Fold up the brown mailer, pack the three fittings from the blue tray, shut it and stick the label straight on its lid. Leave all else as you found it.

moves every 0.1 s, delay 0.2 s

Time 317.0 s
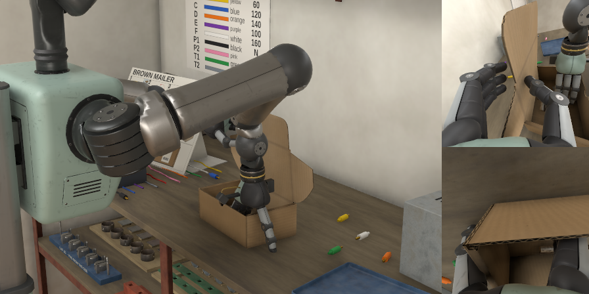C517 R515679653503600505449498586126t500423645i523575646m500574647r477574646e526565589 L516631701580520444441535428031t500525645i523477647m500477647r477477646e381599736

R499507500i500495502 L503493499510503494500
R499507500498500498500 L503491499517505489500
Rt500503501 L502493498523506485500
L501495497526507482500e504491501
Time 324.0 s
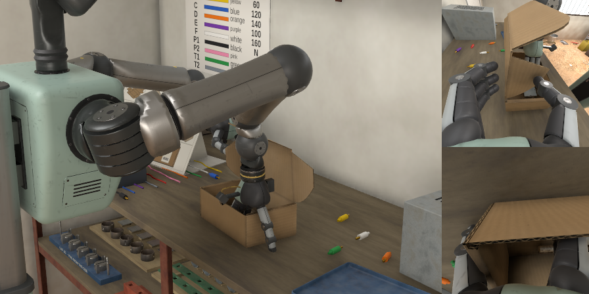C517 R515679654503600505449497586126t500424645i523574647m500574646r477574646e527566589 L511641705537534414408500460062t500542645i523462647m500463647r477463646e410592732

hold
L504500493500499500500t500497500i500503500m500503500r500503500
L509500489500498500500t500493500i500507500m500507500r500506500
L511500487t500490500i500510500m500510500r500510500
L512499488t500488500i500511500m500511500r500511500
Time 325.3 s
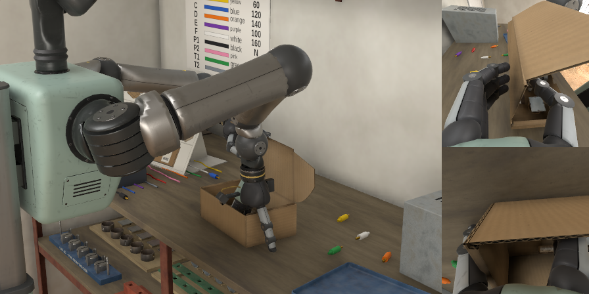C517 R515679654503600505449497586126t500425646i523574647m500575647r477574646e527566590 L520641696538534414409500459033t500531644i523480646m500481646r477479646e416595730

Rt500503501 L499500498t500494500i500502500m500503500r500502500
Ri500481505 L498500498t500494499i500503499m500503499r500503499
Rt500502500 L497500498t500493498i500504499m500504499r500504499
L497500498t500493498i500505499m500504499r500504499
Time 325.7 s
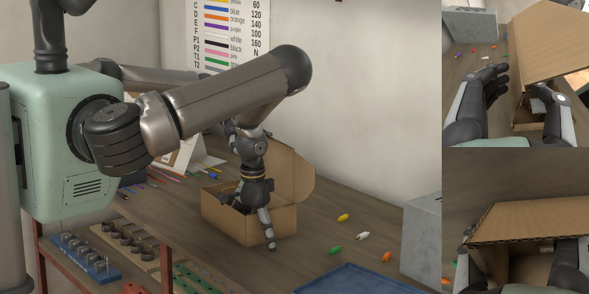C517 R515679654503600505449497586126t500425646i523574647m500574646r477574646e527566590 L520641695539534414409500459024t500524644i523481646m500483646r477481646e416596730

Lt500493499r500504500
Rt500503501 L499499499t500493499i500504500m500505499r500504500
Lt500493498i500504500m500506499r500504499
Lt500492498i500505500m500507499r500505499
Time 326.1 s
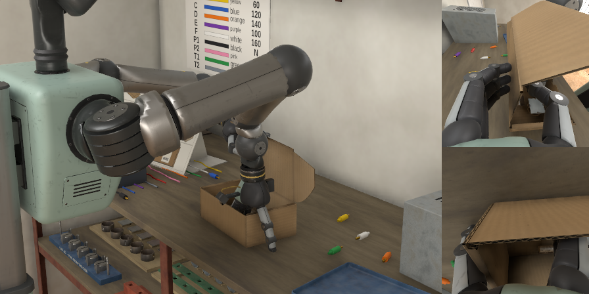C517 R515679654503600505449497586126t500424644i523574646m500574647r477574646e527566590 L520641695539534414409500459016t500519643i523486645m500486645r477485645e415596730

Lt500492497i500505499m500507498r500506498
Lt500492498i500505499m500507498r500507498
Ri500482506 Lt500492498i500506499m500508498r500508498
Lt500495499i500503499m500505499r500505499
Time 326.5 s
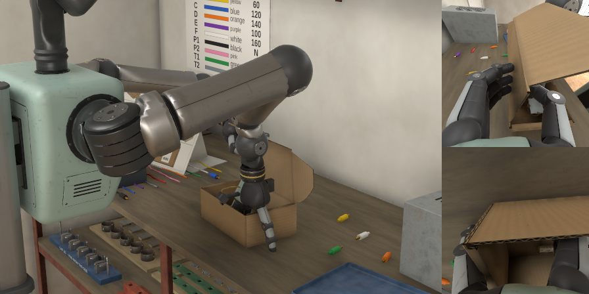C517 R515679654503600505449497586126t500424644i523574646m500574647r477574646e527566590 L520641695539534414409500459007t500514642i523490645m500489645r477488645e415596730

Rt500504502 Lt500499500i500500499m500501500r500501500
L499500499501501500500t500501500i500499500m500499500r500499500
L496500502t500501499i500498500m500499499r500498499
Ri500482505 L492500506t500501499m500499499
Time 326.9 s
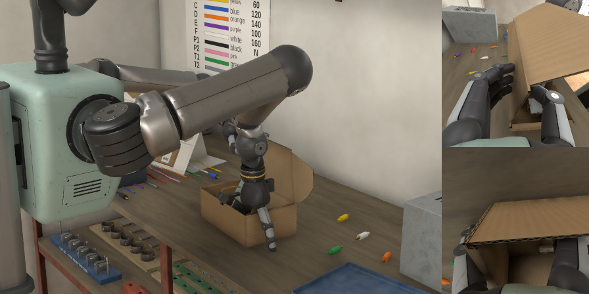C517 R515679654503600505449497586126t500424645i523574647m500574647r477574646e527566589 L520641695539534414409500459008t500514643i523490645m500489646r477488646e415596730

L485500513t500501499i500499499m500499499r500499499
L479499518t500504500i500497500m500497500r500497500
L474499524t500510501i500489500m500490500r500491500
L472499528t500517501i500483500m500485499r500487500
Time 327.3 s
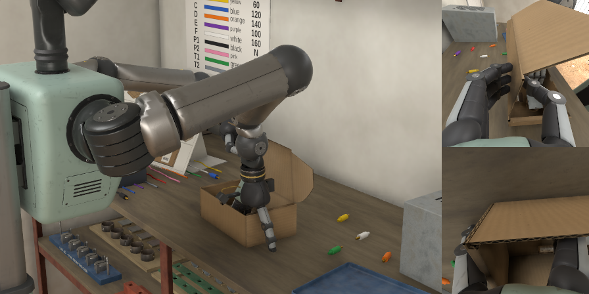C517 R515679654503600505449497586126t500424645i523574647m500574647r477574646e527566590 L516641698538535414409501459014t500517642i523486646m500485646r477484645e412595731

L472500533t500518502i500479500m500481499r500483500
R499503497 L475498531502502498500t500516501i500485500m500483499r500486500
R497488497497500498500e493489506 L481496515509509492500t500513501i500490500m500489500r500489500
R496471497498501497500e491479502 L484494500517516485500t500512501i500492501m500492501r500491501e501468499
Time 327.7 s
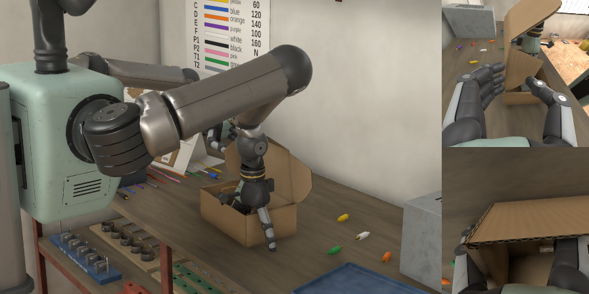C517 R515679654503600505449497586126t500424645i523574647m500574647r477574646e527566589 L504641712538535414409501459048t500533644i523467646m500468646r477468646e405590734

R495459498500501495500t500501501i500498501e491472497 L485492492520518482500t500512501i500491501m500492501r500490501
R495455495503501494500t500498499i500512496e493471490 L483491492521518482500t500513500i500489500m500490500r500489500
R497453493506500494500i500515495e497472478 L483493493521518483500t500513500i500488500m500489500r500489500
R503453488509499498500t500498499e503476460 L485494494520518483500t500513500i500488500m500488500r500489500
